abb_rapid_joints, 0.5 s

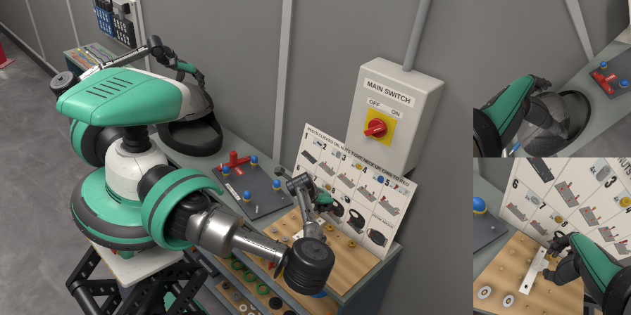R joints 81 69 -87 119 46 -61 62, 508 -239 102, -1 0 -100, 100 -1 -1, 33, tips 15 23 124, 24 71 126, 7 71 125, -10 40 66, -22 39 59. L joints 93 91 -65 115 89 -73 15, 464 379 311, -1 1 -100, -99 16 1, 96, tips 15 12 123, 21 -106 124, 4 -106 125, -13 -107 122, -28 -104 102. Torso joints 233. Base. Camera -300 -809 1095, 50 60 -62, 76 -65 0
T_ROB_R: MoveAbsJ [81.0,68.9,-87.5,118.5,46.3,-60.5,61.5], vmax, fine, tool0;
T_ROB_R: g_MoveTo 33.4;
T_ROB_R: Set_thumb [15.0,22.5,124.2];
T_ROB_R: Set_index [23.8,71.0,125.5];
T_ROB_R: Set_middle [6.7,70.9,124.7];
T_ROB_R: Set_ring [-9.8,40.3,65.8];
T_ROB_R: Set_little [-21.6,39.0,59.2];
T_ROB_L: MoveAbsJ [92.6,91.2,-64.8,114.7,88.8,-72.8,15.5], vmax, fine, tool0;
T_ROB_L: g_MoveTo 96.0;
T_ROB_L: Set_thumb [15.1,12.0,123.1];
T_ROB_L: Set_index [21.1,-105.7,124.2];
T_ROB_L: Set_middle [4.0,-106.2,125.3];
T_ROB_L: Set_ring [-12.5,-106.9,121.6];
T_ROB_L: Set_little [-28.1,-104.4,102.2];
Set_torso [233.4];
Set_base [0.0,0.0,0.0];

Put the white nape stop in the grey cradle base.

T_ROB_R: MoveAbsJ [80.1,67.8,-91.4,116.8,42.3,-57.2,64.4], vmax, fine, tool0;
T_ROB_R: g_MoveTo 33.6;
T_ROB_R: Set_thumb [15.2,22.8,124.3];
T_ROB_R: Set_index [23.8,70.7,125.5];
T_ROB_R: Set_middle [6.7,70.8,125.1];
T_ROB_R: Set_ring [-9.9,40.3,65.9];
T_ROB_R: Set_little [-21.3,39.0,59.2];
T_ROB_L: MoveAbsJ [92.7,91.2,-64.8,114.7,88.9,-72.9,15.5], vmax, fine, tool0;
